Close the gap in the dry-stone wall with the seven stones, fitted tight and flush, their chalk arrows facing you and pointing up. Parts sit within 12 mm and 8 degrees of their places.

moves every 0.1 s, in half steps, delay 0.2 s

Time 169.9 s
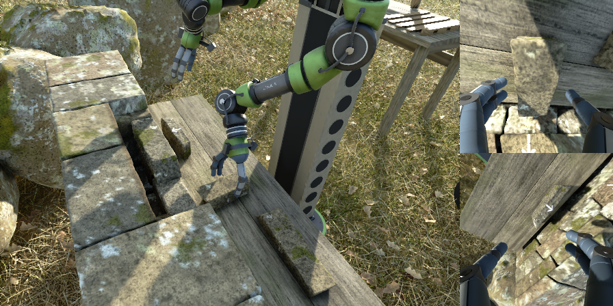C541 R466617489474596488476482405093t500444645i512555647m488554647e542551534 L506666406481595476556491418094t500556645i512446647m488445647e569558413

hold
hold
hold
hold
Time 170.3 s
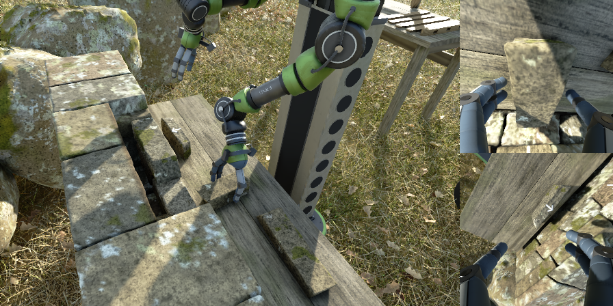C541 R466617489474596488476482405093t500444645i512555647m488554647e542551534 L506671406481595476556491418094t500556645i512446647m488445647e564558415

Lt500494501i500504500m500504500
hold
Lt500495500i500504500m500504500
Lt500496500i500505500m500505500
Lt500496500
Lt500496500i500505500m500505500
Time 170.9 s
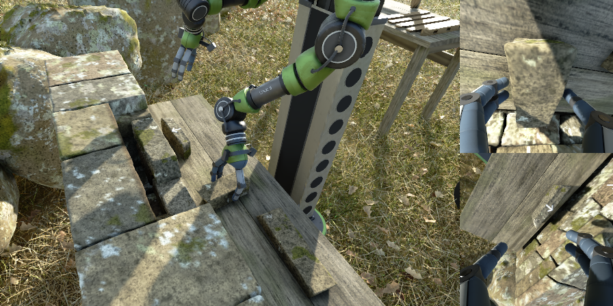C541 R466617489474596488476482405093t500444645i512555647m488554647e542551534 L506671406481595476556491418086t500552646i512449647m488448647e564558415

Lt500496500i500505500m500505500
Lt500496500i500505500m500505500
Lt500495500i500505500m500505500
Lt500495500i500505500m500505500
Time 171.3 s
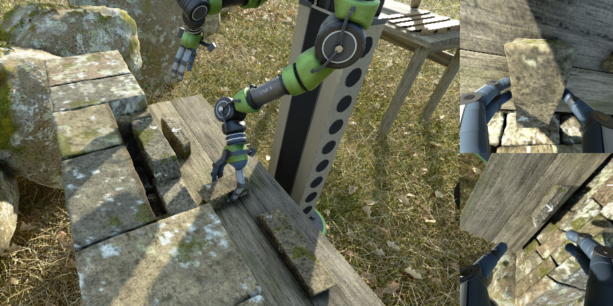C541 R466617489474596488476482405093t500444645i512555647m488554647e542551534 L506671406481595476556491418075t500547646i512455647m488454647e564558415

Lt500495500i500501500m500505500
Lt500501500m500505500
Lt500490498i500508499m500508499
Lt500478496i500518498m500516498
Lt500468492i500524496m500523496
Lt500470492
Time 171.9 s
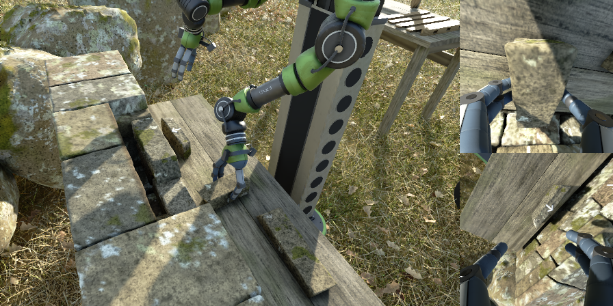C541 R466617489474596488476482405093t500444645i512555647m488554647e542551534 L506671406481595476556491418066t500542646i512458647m488460647e564558415

L500494500t500468491i500525495m500524495
L498484501498504501500t500469492
L499470498497508502500
L498456494495516503500
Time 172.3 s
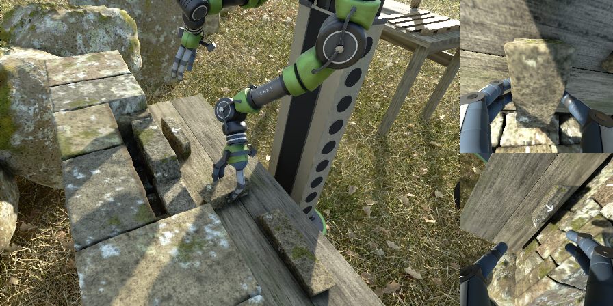C541 R466617489474596489476482405093t500444645i512555647m488554647e542551534 L506671406481595477556491418063t500540645i512460647m488461647e564558414

L502446486495524506500
L505444477493536507500
L509440471491546509500
L507450465489558508500
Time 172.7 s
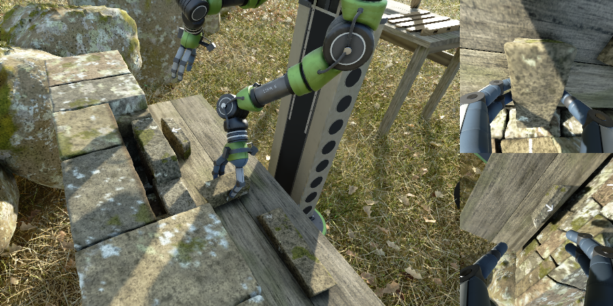C541 R466617489474596489476482405093t500444645i512555647m488554647e542551534 L506667405478595477551491415063t500540645i512460647m488461647e570558413

L502462462484568509500
L497476458484574509500
L491482457483580507500
L490484458483582504500
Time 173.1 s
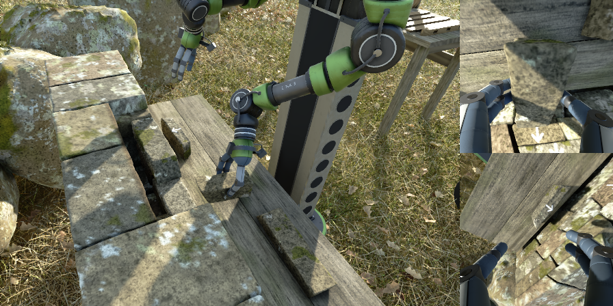C541 R466617489474596489476482405093t500444645i512555647m488554647e542551534 L506661401470593479531489406063t500540645i512460647m488461647e583556409

L490488463483582500500
L491494467485580496500
L493498473490578493500
L494500477496576491500
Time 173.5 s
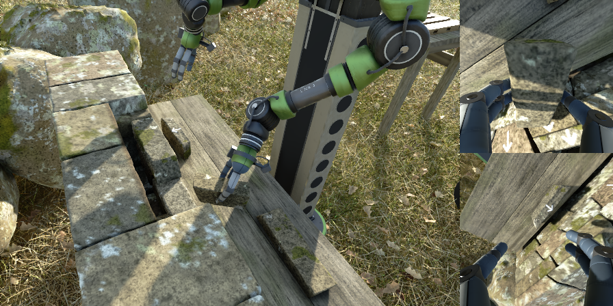C541 R466617489474596489476482405093t500444645i512555647m488554647e542551534 L504659393459590488486481403063t500540645i512459647m488460647e593554411

L496496481501572492500
L494488482507570495500
L488470479508570504500
L483448476509570509500
